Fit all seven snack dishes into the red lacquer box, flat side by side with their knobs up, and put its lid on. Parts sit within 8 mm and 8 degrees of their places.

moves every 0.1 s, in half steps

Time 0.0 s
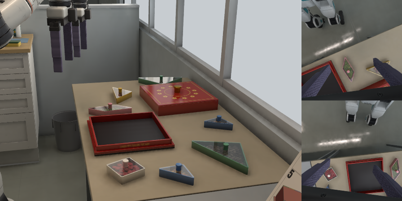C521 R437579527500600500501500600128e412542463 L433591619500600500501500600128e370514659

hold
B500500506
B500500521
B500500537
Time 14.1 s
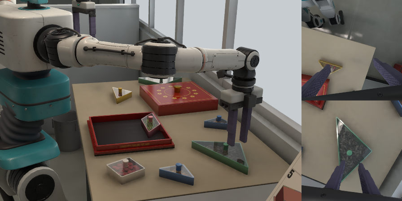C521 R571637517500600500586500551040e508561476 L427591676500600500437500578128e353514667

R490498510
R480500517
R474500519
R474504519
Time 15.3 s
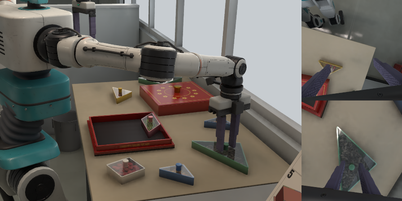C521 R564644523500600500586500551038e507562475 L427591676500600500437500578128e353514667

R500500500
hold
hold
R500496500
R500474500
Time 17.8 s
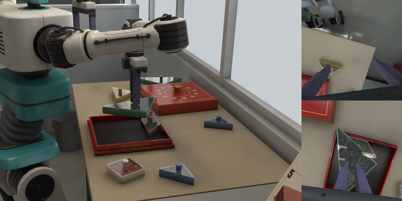C521 R489625571501600500535500406017e516550502 L427591676500600500437500578128e353514667

R428520547501550501500e507492585
R451530530501536501500
R477536514501520501500
R493528504501510501500
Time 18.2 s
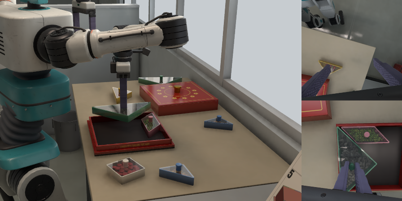C521 R478632578500600500508500400017e517550516 L427591676500600500437500578128e353514667

R501514501
R503504500
R500500500
hold
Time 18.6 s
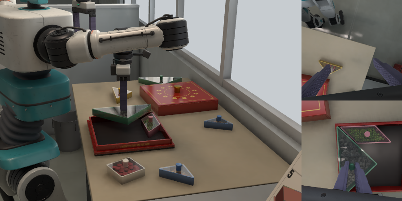C521 R478634578500600500507500400017e518552516 L427591676500600500437500578128e353514667

hold
hold
R500502500
R497506500
R497508500
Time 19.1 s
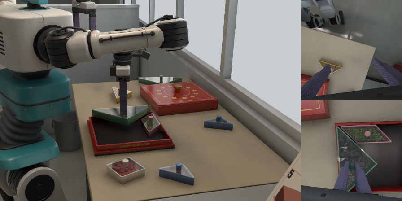C521 R478635578500600500507500400017e518552516 L427591676500600500437500578128e353514667

R497508500
R500510500
R500510500
R500510500
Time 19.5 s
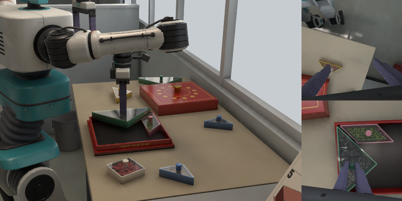C521 R478637578500600500507500400017e518553517 L427591676500600500437500578128e353514667

R500510500
R500510500
R500508500
R500508500
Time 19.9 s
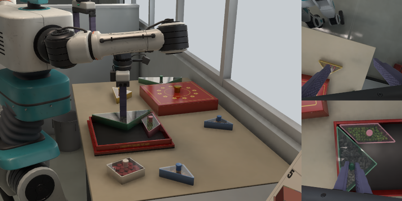C521 R478640578500600500507500400017e518555517 L427591676500600500437500578128e353514667

R500510500
R499510499
R500510500500500500523
R500508500
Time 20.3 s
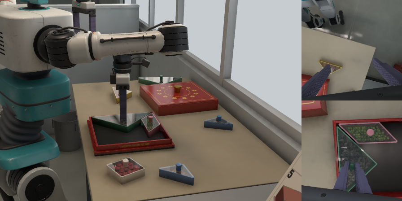C521 R478642578500600500507500400017e518556518 L427591676500600500437500578128e353514667

hold
hold
hold
hold
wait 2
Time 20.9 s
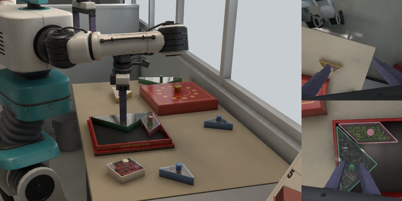C521 R478642578500600500507500400040e518557518 L427591676500600500437500578128e353514667

R506476500
R517452500
R552452502
R589466503e497484453
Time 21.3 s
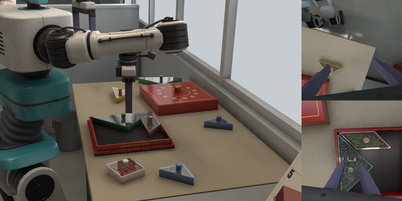C521 R483635579500600500507500400040e518553513 L427591676500600500437500578128e353514667

R609482503e497492456
R615494503
R616500502
R617502503499500499500
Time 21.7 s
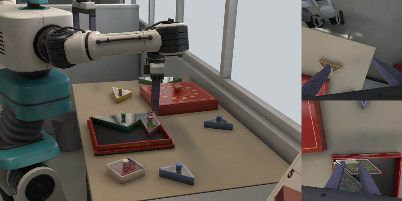C521 R507633579499600500507500400040e517553506 L427591676500600500437500578128e353514667

R616500505
R616500505
R616500505
R616502505
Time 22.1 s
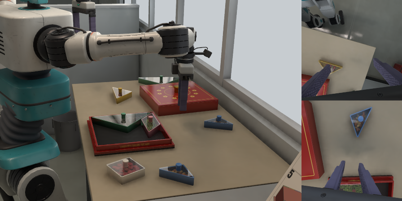C521 R536633581499600500507500400040e518555508 L427591676500600500437500578128e353514667

R616502505
R613502505e502502548
R609504506
R599508505
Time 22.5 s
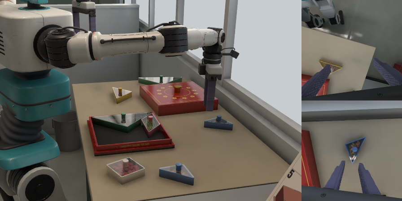C521 R559633581499600500507500400040e518557518 L427591676500600500437500578128e353514667

R568518504
R537520503
R514514503
hold
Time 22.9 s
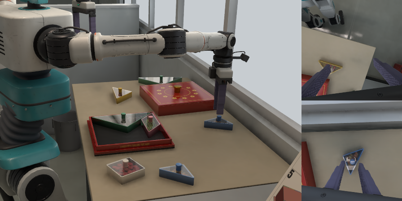C521 R567636582500600500507500400040e518560526 L427591676500600500437500578128e353514667

R500502503
hold
R500502500
R504510499
R510518496
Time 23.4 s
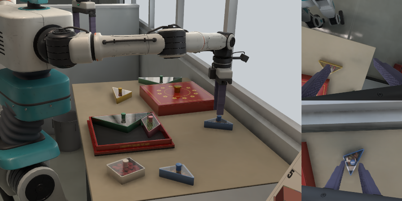C521 R567637582500600500507500400040e518561526 L427591676500600500437500578128e353514667

R507526499
R503530500
R500526500
R501516499500500500460
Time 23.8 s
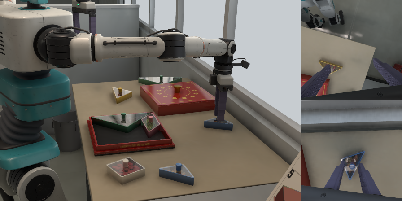C521 R568643582500600500507500400040e517564527 L427591676500600500437500578128e353514667

R501508499
hold
hold
hold
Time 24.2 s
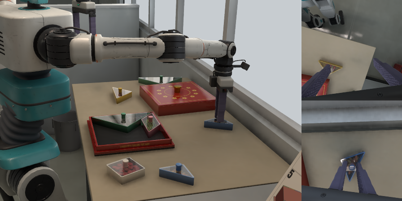C521 R568644581500600500507500400028e517564528 L427591676500600500437500578128e353514667

hold
R500494500
R500474500
R497446500500498500500
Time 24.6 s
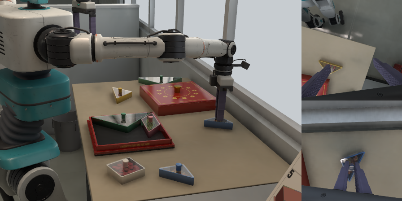C521 R568642581500600500507500400017e517563527 L427591676500600500437500578128e353514667

R489422497500488500500
R476416495500476500500
R456438489500462500500
R437468483499450501500
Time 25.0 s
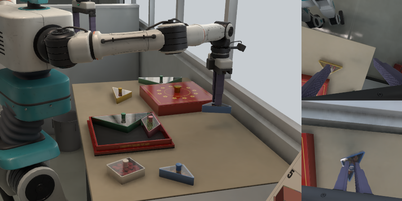C521 R563626580501600500524500403017e518555520 L427591676500600500437500578128e353514667

R428488480500444503500
R424496482500444503500
R424500482500444503500
R424502482500444503500
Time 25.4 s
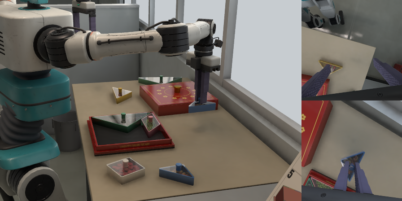C521 R547625576501600500562499422017e517554507 L427591676500600500437500578128e353514667

R424502482500444503500
R424500482499444501500e492492463
R424500482499444501500
R424500482500444503500
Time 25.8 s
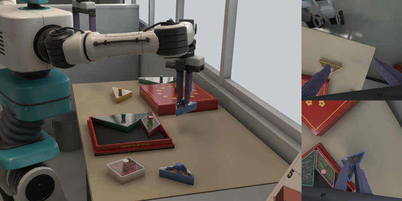C521 R531625572501600500589499454017e516553498 L427591676500600500437500578128e353514667

R425500480500444503500
R425500480499444501500
R427500482499446501500
R427500482500446503500
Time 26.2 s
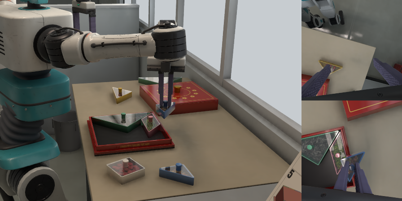C521 R514625567501600500600499495017e515554492 L427591676500600500437500578128e353514667

R425500480500444503500
R425502480499444501500
R431510483499448501500e499498493
R438522485499452501500e500498500
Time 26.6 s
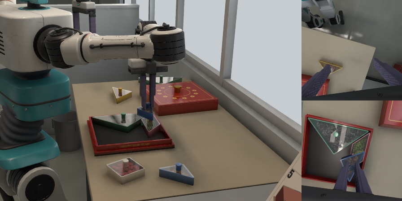C521 R499626563501600500594499535017e514554490 L427591676500600500437500578128e353514667

R458532491500464503500
R479536495501478501500
R493528498
R499514499500498500500
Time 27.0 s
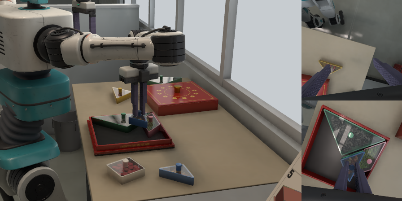C521 R493633562500600500585500552017e514556490 L427591676500600500437500578128e353514667

R500504500
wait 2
R500500500
hold
R500504500
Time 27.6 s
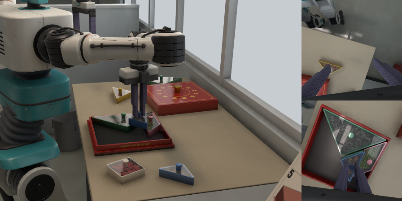C521 R493634562500600500585500552017e514557490 L427591676500600500437500578128e353514667

R500508500500502500500
R500510500
R500510500
R500510500
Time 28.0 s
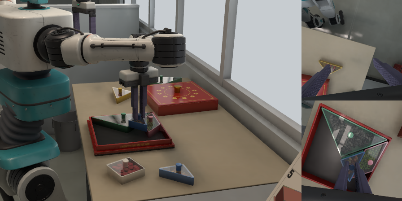C521 R493636562500600500586500552017e514558490 L427591676500600500437500578128e353514667

R500510500
R500510500
R500510500
R500512500
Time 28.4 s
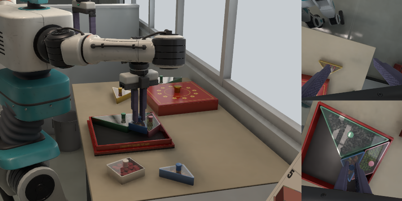C521 R493638562500600500586500552017e514559491 L427591676500600500437500578128e353514667

R500512500
R500510500
R500510500
R500510500
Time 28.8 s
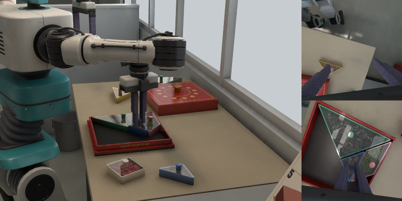C521 R493641562500600500586500552017e515560491 L427591676500600500437500578128e353514667

R500510500500500500523
R500508500
R500504500
hold
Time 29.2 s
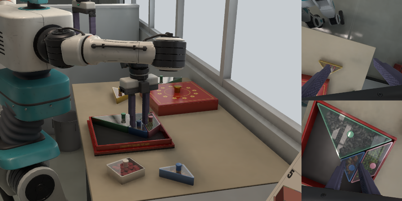C521 R493642562500600500586500552040e515560491 L427591676500600500437500578128e353514667

hold
hold
R500474500
R500448503
R507432516
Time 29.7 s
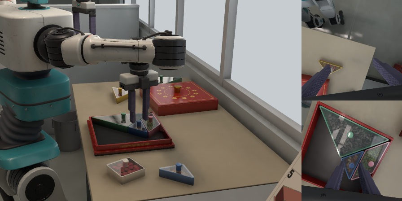C521 R493637562500600500586500552040e514558491 L427591676500600500437500578128e353514667

R512432530
R514456537e508474531
R511486531e507482533
R507500519e504492518
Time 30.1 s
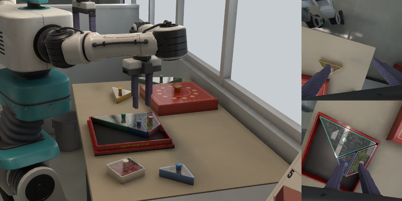C521 R495627568500600500586500552040e516553496 L427591676500600500437500578128e353514667

Re501500507
hold
hold
B500500499
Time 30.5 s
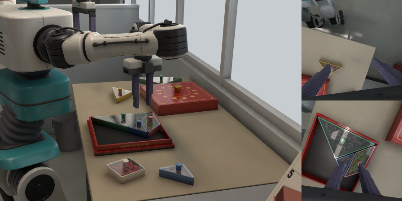C521 R496627569500600500586500552040e516553497 L427591676500600500437500578128e353514667

B500500494
B500500485
B500500473
L501500499 B500500462
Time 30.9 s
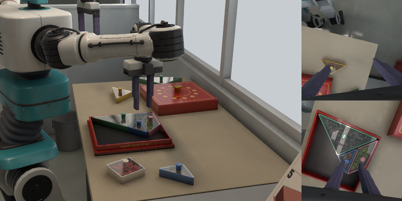C521 R496627565500600500588500548040e513553492 L432591675500600500441500581128e358514669

R501500499 B500500453
R500500497 L501500499 B500500444
L501500499 B500500437
B500500430
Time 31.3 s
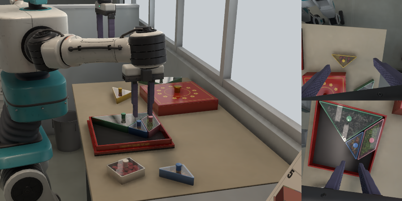C521 R496627547500600500594500533040e501553473 L452591666500600500455500589128e378514673

L501500499 B500500426
B500500423
B500500422
B500500422
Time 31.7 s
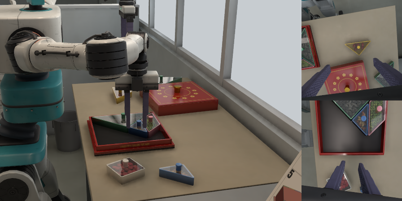C521 R492627524500600500599500510040e479553450 L476591650500600500477500597128e406514673

B500500424
B500500427
B500500432
B500500439
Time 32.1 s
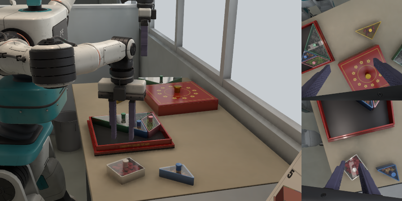C521 R482627501500600500599500486040e454553433 L497591626500600500501500600128e432514667

R500500500 B500500447
B500500456
L500500503 B500500465
B500500476
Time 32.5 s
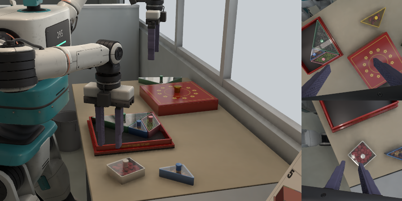C521 R474627490500600500596500473040e437553426 L505591613500600500514500599128e447514661

R501500501 B500500487
L500500503
hold
hold
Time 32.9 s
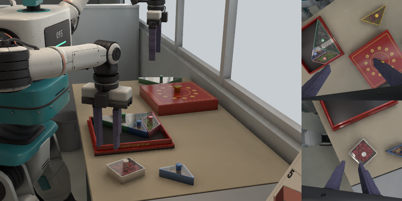C521 R474627489500600500596500472040e434553425 L506591612500600500515500599128e449514660

hold
hold
R517508506
R535518513
R549530516
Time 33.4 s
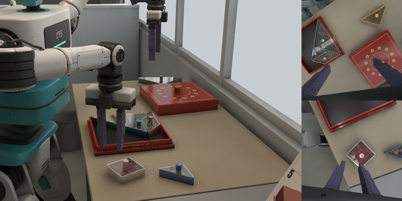C521 R477629490500600500596500472040e438554427 L506591612500600500515500599128e449514660

R553536518
R537534512
R518526505
R506514500
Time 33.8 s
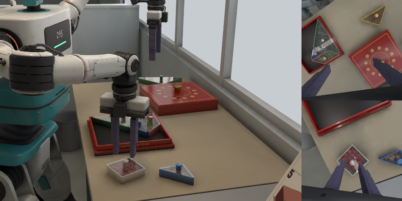C521 R485636493499600500596501472040e444557431 L506591612500600500515500599128e449514660

hold
hold
hold
R501508501
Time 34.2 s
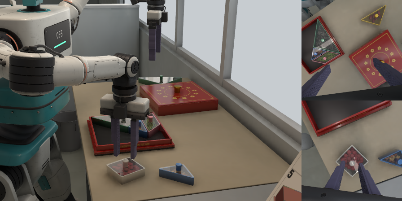C521 R485637493500600500596500472040e444557431 L506591612500600500515500599128e449514660

R501518501
R501528501
R500530500
R500526500
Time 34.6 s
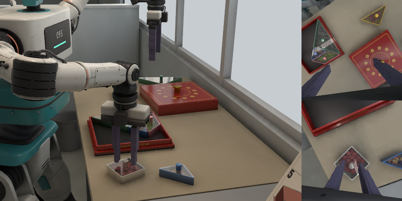C521 R486643493500600500596500472040e445560432 L506591612500600500515500599128e449514660

R500518500
hold
R500502500
R500500500500500500460
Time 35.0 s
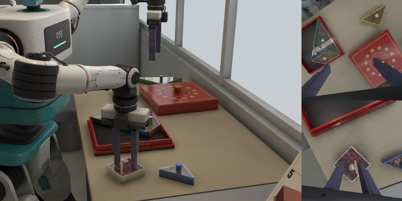C521 R486644493500600500596500472040e445561432 L506591612500600500515500599128e449514660

hold
hold
hold
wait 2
R500496500
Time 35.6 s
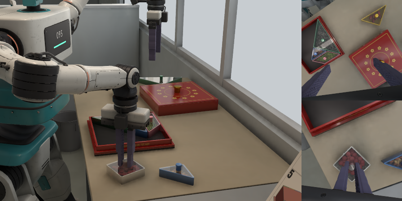C521 R486644493500600500596500472017e445561432 L506591612500600500515500599128e449514660

R500474500
R501448501e494472497
R501424513500496500500e499460501
R501412530500492500500e511458514
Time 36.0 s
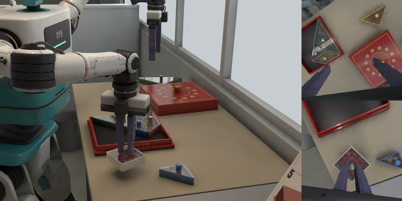C521 R486634494500600500596500473017e445556432 L506591612500600500515500599128e449514660

R502434562500486500500e538466539
R504468593500480500500
R504490610500478500500
R504496613500478500500
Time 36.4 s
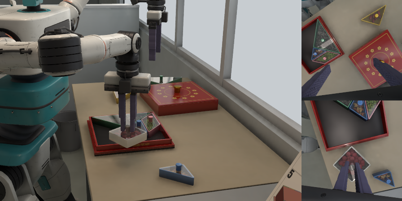C521 R486625512500600500599500486017e456551444 L506591612500600500515500599128e449514660

R504498610500478500500
R504500610501478499500
R504510605501478499500e544502588
R504520593501480499500e535508583
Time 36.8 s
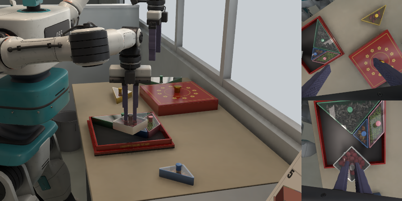C521 R487627539500600499600500505017e468551464 L506591612500600500515500599128e449514660

R502532562503486500500e522516554
R501538530503492500500
R501530507
R500514500
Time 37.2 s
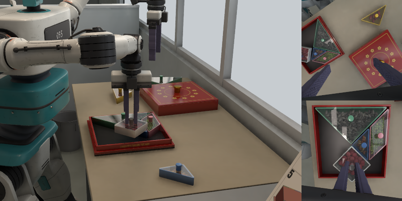C521 R487633545500600500599500510017e471554472 L506591612500600500515500599128e449514660

R501504499
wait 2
R499500499
hold
R499504499
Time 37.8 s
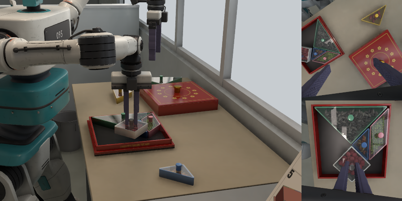C521 R487634545500600500600500510017e471555472 L506591612500600500515500599128e449514660

R499506499
R499508499
R499510499
R500512500
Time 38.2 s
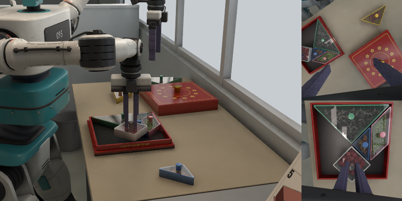C521 R487636544500600500600500510017e471556472 L506591612500600500515500599128e449514660

R500510500
R501510501
R500510500
R500510500
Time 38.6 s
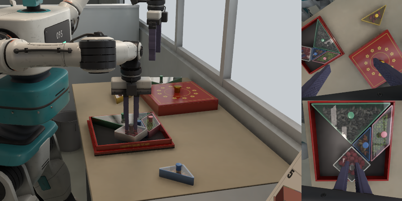C521 R487638544500600500600500510017e471557472 L506591612500600500515500599128e449514660

R499510501
R499510501
R500510500
R501510499
